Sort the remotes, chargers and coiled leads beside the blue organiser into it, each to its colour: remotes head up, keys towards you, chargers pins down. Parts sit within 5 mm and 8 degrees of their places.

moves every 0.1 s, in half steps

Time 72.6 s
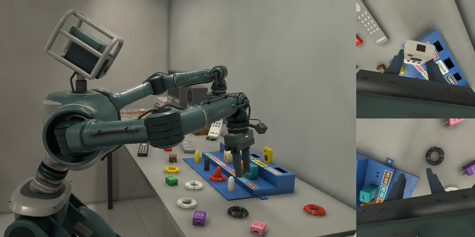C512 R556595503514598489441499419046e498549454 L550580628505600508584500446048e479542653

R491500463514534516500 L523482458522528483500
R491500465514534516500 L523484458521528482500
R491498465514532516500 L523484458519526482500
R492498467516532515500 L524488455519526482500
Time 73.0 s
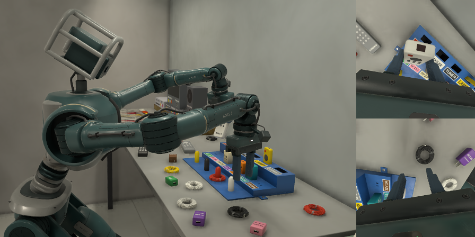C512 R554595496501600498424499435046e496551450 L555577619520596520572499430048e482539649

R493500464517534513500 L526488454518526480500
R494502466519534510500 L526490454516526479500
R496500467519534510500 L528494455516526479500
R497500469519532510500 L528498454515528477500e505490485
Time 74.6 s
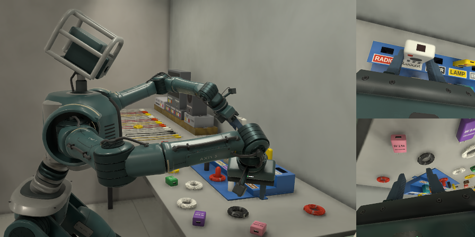C512 R555597468516582555404500527046e473562426 L569582599565573522532499405048e485540644

R509510467521532492500
R511514466520532491500
R511520466518530491500
R509532471511520494500
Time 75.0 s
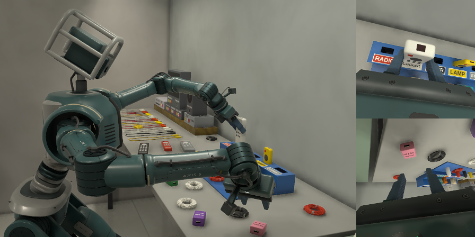C512 R557600461533572560412501548046e465565421 L569582599565573522532499405048e485540644

R506538481
R504528492500502500500 L500500500
R501512497
R500502500
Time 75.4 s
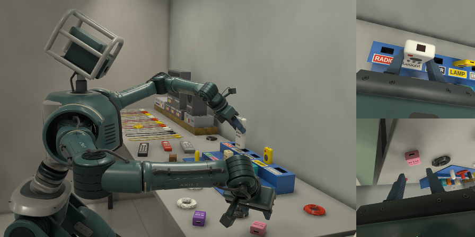C512 R558605460535572560413501549046e463567420 L569582599565573522532499405048e485540644

hold
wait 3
R501498502
hold
hold
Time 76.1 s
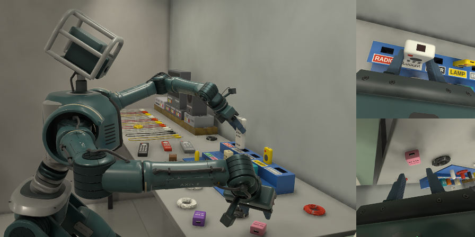C512 R558605460535572560413501549046e464567421 L569582599565573522532499405048e485540644

hold
L519502506501500497500
L536504510
L531508508
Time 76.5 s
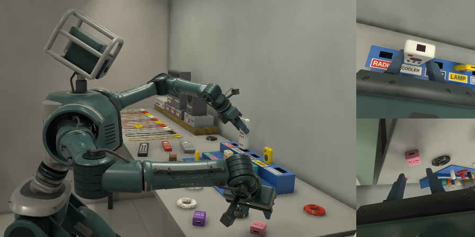C512 R558605460535572560413501549046e464567421 L574583601565572522533500405048e486541643

L511508502
L501508502
L500512500
L500522500
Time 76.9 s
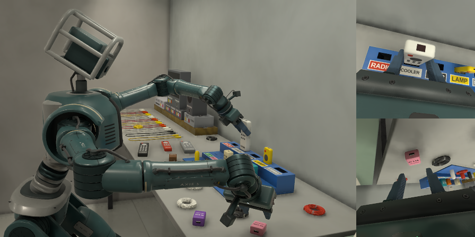C512 R558605460535572560413501549046e464567421 L575585601565572522532500405048e487542643

L499532498
L498540501
L500544500
L500542500
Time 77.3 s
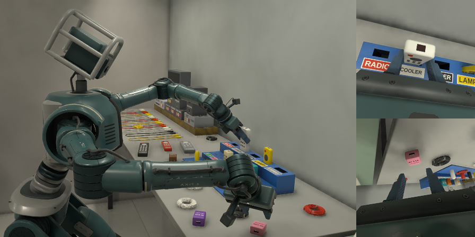C512 R558605460535572560413501549046e464567421 L575594601565572522533500405048e487546643

L500538500
L500528500
L498518501
L498508501
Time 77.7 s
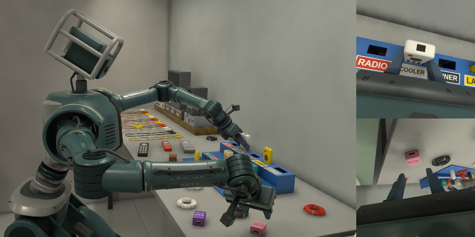C512 R558605460535572560413501549046e464567421 L575599601565572522532500405048e488549643

L500502500
hold
hold
R505526509 L500500500500500500512
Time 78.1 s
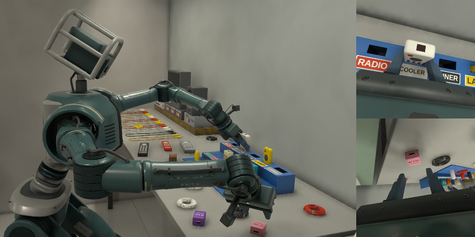C512 R558605460535572560413501549046e464567421 L575599601565572522532500405048e488549643

R511552517
R511556519
R509542514
R505526509e508500504
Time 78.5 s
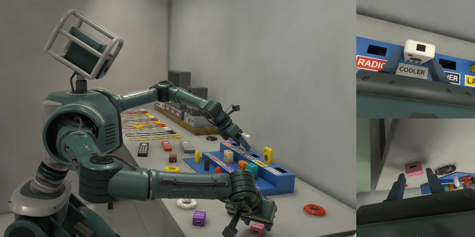C512 R560616463534572560413501549046e466569422 L575599601565572522532500405060e488549643

R505518507
R503508503
hold
hold
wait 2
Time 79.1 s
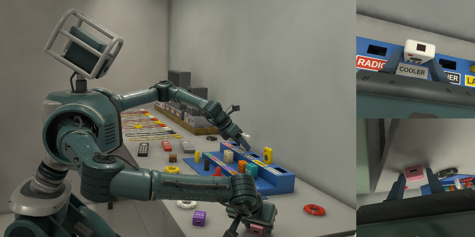C512 R561617464535572560413501549046e467569422 L575599601565572522532500405060e488549643

R500500500502500499460
R500500500502500499460
R499500498500500500460
R500500500500500500490
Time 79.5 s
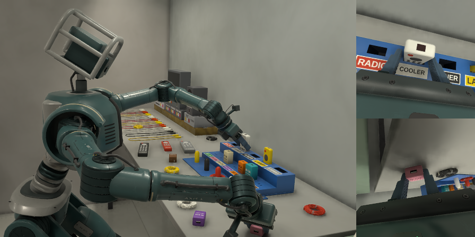C512 R561617464535572561413501549033e467569422 L575599601565572522532500405060e488549643

R500500500500500500490
R498488501498498501490 L490488495
R498470501494494502500 L478474491
R496458506489484506500 L467468491498494507500
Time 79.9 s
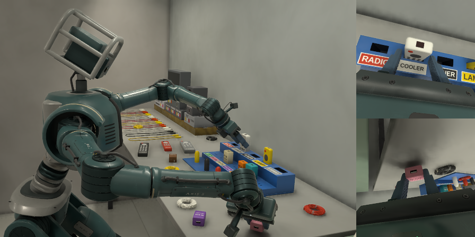C512 R560613464532573560411501546033e467568422 L572596600565573522533500405060e488547644

R496458512484474508500 L463474497494486517500
R496462523482470509500 L462484506490480525500
R496462529479468508500 L461492515487478528500
R497468533479468506500 L461498521487476528500
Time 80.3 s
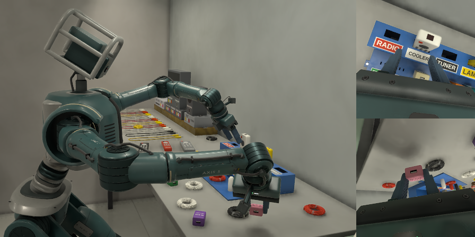C512 R559605469515583554403501526033e475565427 L563593601548584524546499411060e487544644

R499472537477468506500 L462500525485476529500
R499478539476470505500 L465504526483476528500
R500478540477468502500 L467506527482476526500
R503480542477468502500e539470541 L467508527482476526500
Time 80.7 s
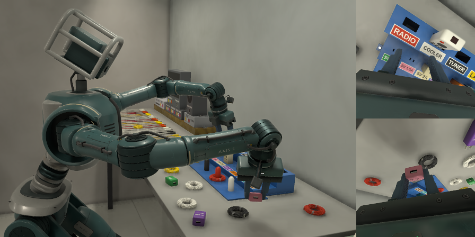C512 R559600477502591541400501503033e484560434 L556594607527594520561499421060e486545646

R504482541478470499500 L469506524482478526500
R504484541478470498500 L469508524479478525500
R504486541478468498500 L471506526479476523500
R505486543478468498500 L473508525476476522500
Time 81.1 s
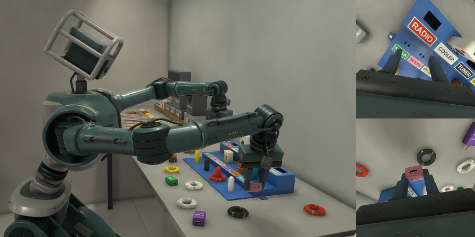C512 R560597486495597526402500481033e492555443 L550595612508599507573500432060e484547649

R505486543477470496500 L475508524476476522500
R507488542478470493500 L475508524475478520500
R508488544478468493500 L476508526475478520500e484512525
R510488545479468491500 L477508525475476518500
